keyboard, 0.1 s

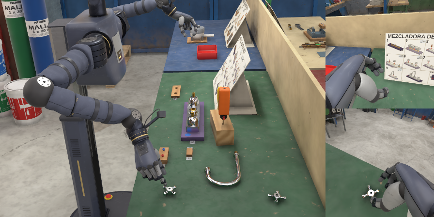R -40 768 1072, 42 91 1, 3 0 -100, 27, tips 15 18 124, 15 76 125, 6 44 74, -10 40 66, -22 40 60. L 112 555 2047, 19 87 -46, -92 0 -39, 38, tips 15 -21 124, 23 -74 125, 6 -73 126, -10 -41 66, -21 -39 60. Base. Camera 838, -2 43 90, 100 6 0

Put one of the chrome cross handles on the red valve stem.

R> d2 f4 e1
